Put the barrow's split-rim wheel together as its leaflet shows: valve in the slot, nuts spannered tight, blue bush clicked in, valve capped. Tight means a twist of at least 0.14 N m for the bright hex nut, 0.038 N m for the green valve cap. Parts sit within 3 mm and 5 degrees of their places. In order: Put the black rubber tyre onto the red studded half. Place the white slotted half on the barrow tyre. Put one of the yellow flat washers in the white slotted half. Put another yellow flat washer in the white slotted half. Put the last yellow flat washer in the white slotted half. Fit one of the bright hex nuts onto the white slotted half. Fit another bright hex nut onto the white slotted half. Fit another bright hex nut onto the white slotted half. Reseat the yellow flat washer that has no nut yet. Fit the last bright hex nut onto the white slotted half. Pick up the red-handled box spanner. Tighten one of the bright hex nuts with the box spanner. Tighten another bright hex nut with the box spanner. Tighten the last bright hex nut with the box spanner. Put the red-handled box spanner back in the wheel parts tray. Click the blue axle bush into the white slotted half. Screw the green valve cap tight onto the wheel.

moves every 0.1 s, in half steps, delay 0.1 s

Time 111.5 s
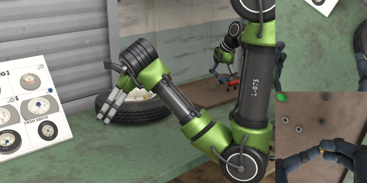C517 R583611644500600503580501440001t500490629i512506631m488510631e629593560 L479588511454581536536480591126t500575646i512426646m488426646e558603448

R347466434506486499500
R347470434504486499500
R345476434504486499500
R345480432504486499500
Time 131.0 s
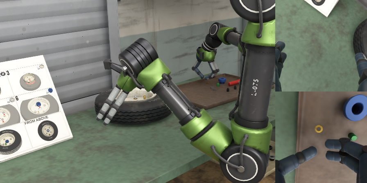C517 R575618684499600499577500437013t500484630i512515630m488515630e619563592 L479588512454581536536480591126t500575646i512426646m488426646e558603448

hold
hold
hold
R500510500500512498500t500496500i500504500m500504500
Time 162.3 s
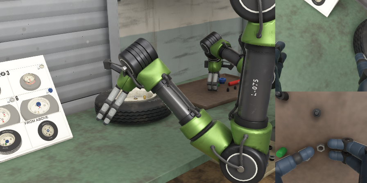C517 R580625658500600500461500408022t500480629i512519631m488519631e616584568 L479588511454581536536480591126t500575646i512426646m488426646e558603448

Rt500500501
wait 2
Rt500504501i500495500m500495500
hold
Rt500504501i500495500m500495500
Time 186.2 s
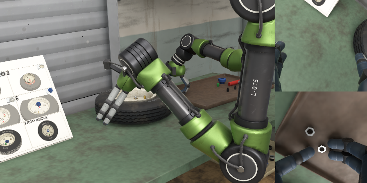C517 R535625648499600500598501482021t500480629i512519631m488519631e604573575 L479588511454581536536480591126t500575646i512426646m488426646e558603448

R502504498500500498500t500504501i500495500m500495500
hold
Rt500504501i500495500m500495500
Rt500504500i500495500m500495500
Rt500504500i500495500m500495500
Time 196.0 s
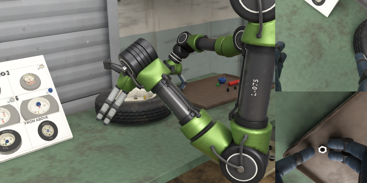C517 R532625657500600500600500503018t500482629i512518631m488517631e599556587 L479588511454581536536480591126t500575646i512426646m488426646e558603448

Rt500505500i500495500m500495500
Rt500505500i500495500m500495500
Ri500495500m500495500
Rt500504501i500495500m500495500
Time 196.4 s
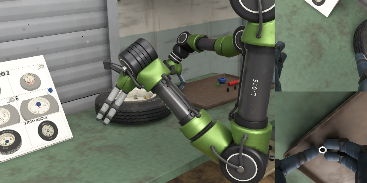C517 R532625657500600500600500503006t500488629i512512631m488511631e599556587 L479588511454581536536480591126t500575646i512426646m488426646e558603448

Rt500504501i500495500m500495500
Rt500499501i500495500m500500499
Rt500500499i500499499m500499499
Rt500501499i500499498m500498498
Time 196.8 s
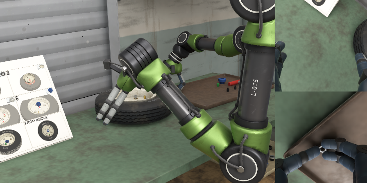C517 R532625657500600500600500503002t500490630i512508632m488509631e599556587 L479588511454581536536480591126t500575646i512426646m488426646e558603448

Rm500498499
R503498495
R503488495
R502474491
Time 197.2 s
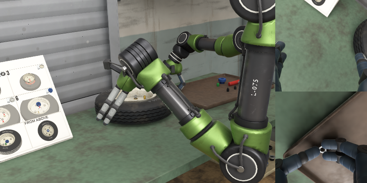C517 R532625657500600500600500503002t500490629i512509631m488509631e599556587 L479588511454581536536480591126t500575646i512426646m488426646e558603448

R498456488498502498500
R485440468496504499500
R469428441493506495500
R450426408489508494500
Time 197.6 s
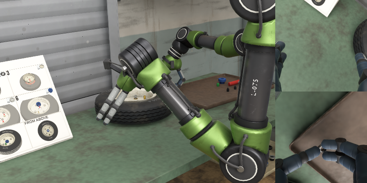C517 R531619655500600498600500502002t500490629i512509631m488509631e599559585 L479588512454581536536480591126t500575646i512426646m488426646e558603448

R434430381486508493500
R422438363484510493500
R418450352484510493500
R415460346484512493500
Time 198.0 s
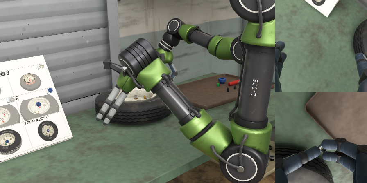C517 R521608636504600491600496497002t500490629i512509631m488509631e595564578 L479588511454581536536480591126t500575646i512426646m488426646e558603448

R414470344484512491500
R414476344484512491500
R414484344484510491500
R414494344484510491500
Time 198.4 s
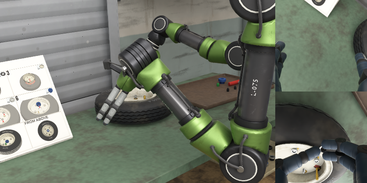C517 R507603612507598483599491491002t500490629i512509631m488509631e587566568 L479588511454581536536480591126t500575646i512426646m488426646e558603448

R415504348484510491500
R427518366486510493500
R444528397489508494500
R468530435
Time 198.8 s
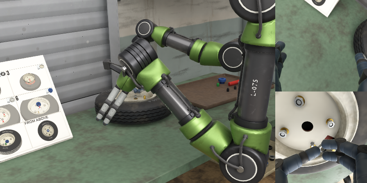C517 R494604588511596474598485487002t500490629i512509631m488509631e580565559 L478588511454581536536480591126t500575646i512426646m488426646e558603448

R485522466
hold
hold
hold
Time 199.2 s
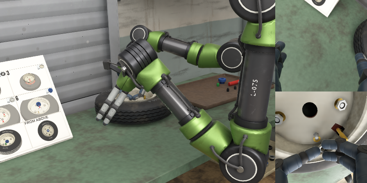C517 R491608582512595472598484486002t500490629i512509630m488509631e577564555 L478588511454581536536480591126t500575646i512426646m488426646e558603448

hold
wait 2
R504500501
hold
hold
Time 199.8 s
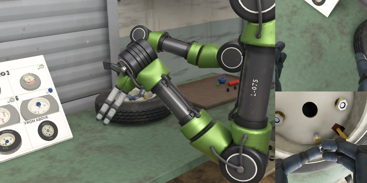C517 R491608582512595472598484486002t500490629i512509630m488509631e577564555 L478588511454581536536480591126t500575646i512426646m488426646e558603448

R502506512
R498514519
R498518519
R500518512
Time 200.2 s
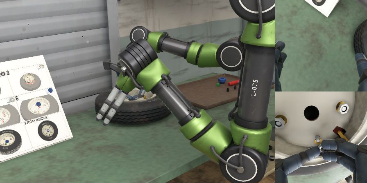C517 R490609584512595472598483486001t500490629i512509630m488509631e577563556 L478588511454581536536480591126t500575646i512426646m488426646e558603448

R501512506
R500508502
hold
R502502498
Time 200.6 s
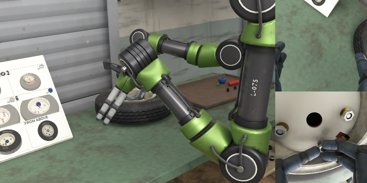C517 R490612585512595472598484486002t500490629i512509630m488509631e577562557 L478588511454581536536480591126t500575646i512426646m488426646e558603448

hold
R505500497
R506500499
hold
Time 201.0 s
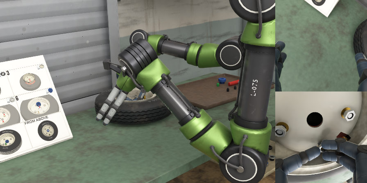C517 R490612585512595472598484486001t500490629i512509630m488509631e577562557 L478588511454581536536480591126t500575646i512426646m488426646e558603448

R504504501
R502506500
hold
hold
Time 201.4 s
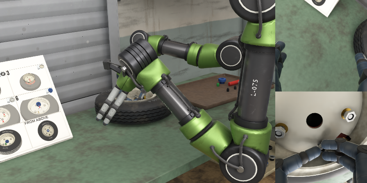C517 R490613585512595472598484486001t500490629i512509630m488508630e577563557 L478588511454581536536480591126t500575646i512426646m488426646e558603448

hold
hold
R504498499
R504494499
R504490499
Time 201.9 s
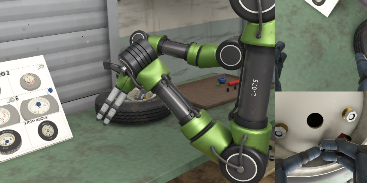C517 R490613585512595472598484486001t500490629i512509630m488508630e577563557 L478588511454581536536480591126t500575646i512426646m488426646e558603448

R504486499
R502482500
R504480497
R506478491
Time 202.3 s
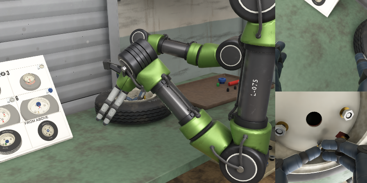C517 R490611585512595472598484486001t500490629i512509630m488508631e577563557 L478588511454581536536480591126t500575646i512426646m488426646e558603448

R510478481
R510484481
R507490486
hold
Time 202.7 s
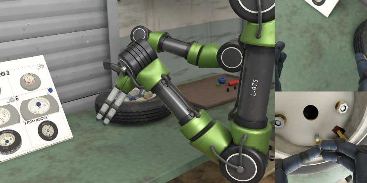C517 R491608583512595472598484486001t500490629i512508630m488508631e578564556 L478588511454581536536480591126t500575646i512426646m488426646e558603448

hold
hold
hold
R504484501
R507468503
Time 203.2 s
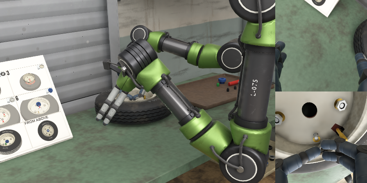C517 R491608582512595472598484486001t500490629i512508630m488508631e578564555 L478588511454581536536480591126t500575646i512426646m488426646e558603448

R520452518502502502500
R539448539505500503500
R570458571509500504500
R597472600511500506500
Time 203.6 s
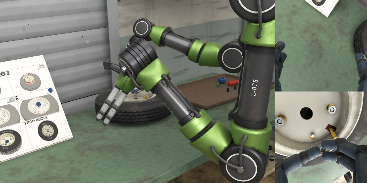C517 R494601585511596473598485485001t500490629i512509630m488508631e578565556 L478588511454581536536480591126t500575646i512426646m488426646e558603448

R617488621513500505500
R625502629515498505500
R627514631515498505500
R627522631516498507500
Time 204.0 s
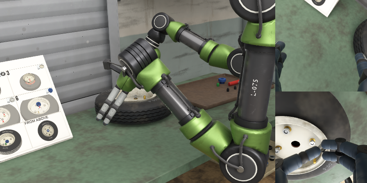C517 R511600604508598481598489485001t500490629i512509630m488508631e588571562 L479588511454581536536480591126t500575646i512426646m488426646e558603448

R625530629516500507500
R625538629518500507500
R622552626518500507500
R617564621518498507500
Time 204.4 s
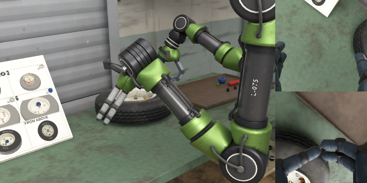C517 R531605626504599489599495484001t500490629i512509630m488508631e600576568 L479588511454581536536480591126t500575646i512426646m488426646e558603448

R601578604515498505500
R581584583513498505500
R554578552511500504500
R530564528
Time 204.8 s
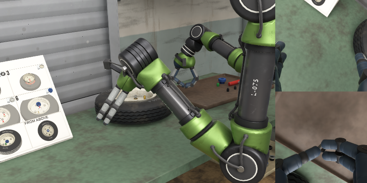C517 R546617642500600497599499485001t500490629i512509630m488508631e610580571 L479588512454581536536480591126t500575646i512426646m488426646e558603448

R515544511
R507530503
R502518500
hold
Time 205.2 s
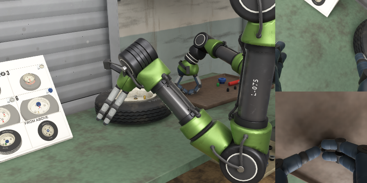C517 R549624645500600500599500485001t500490629i512509630m488508630e613581571 L479588511454581536536480591126t500575646i512426646m488426646e558603448

hold
R502502498
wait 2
Rt500501500m500499500
Rt500501500i500499500m500499500
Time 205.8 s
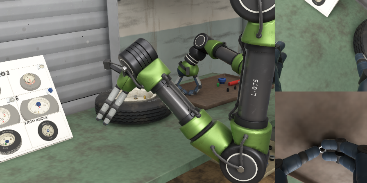C517 R549625645500600500599500485002t500489629i512509630m488508630e613581570 L479588511454581536536480591126t500575646i512426646m488426646e558603448

Rt500498500i500502500m500502500
Rt500497500i500503500m500503500
Rt500495500i500505500m500505500
Rt500491500i500509500m500510500
Rt500488501i500509500m500509500
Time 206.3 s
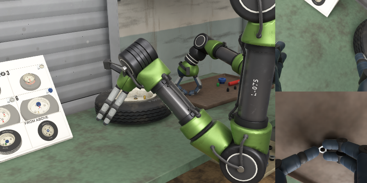C517 R549625645500600500599500485006t500488629i512511630m488511630e613582570 L479588511454581536536480591126t500575646i512426646m488426646e558603448

Rt500488501
Rt500491501
Rt500494501
hold
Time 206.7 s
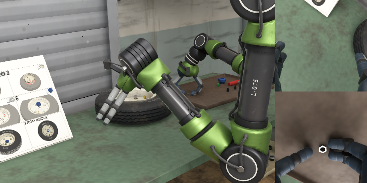C517 R549625645500600500599500485026t500477629i512520630m488519630e613582570 L479588511454581536536480591126t500575646i512426646m488426646e558603448

hold
Rt500499501
Rt500500501
Rt500501502
Rt500501502
R502498498t500502501
R499494496t500502501
R499484496
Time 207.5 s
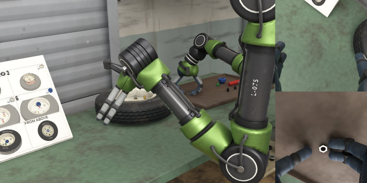C517 R548625645499600500599501485026t500476630i512520630m488520630e613582570 L479588511454581536536480591126t500575646i512426646m488426646e558603448

R497470496
R500450498t500502499
R500432498t500501499
R502424498
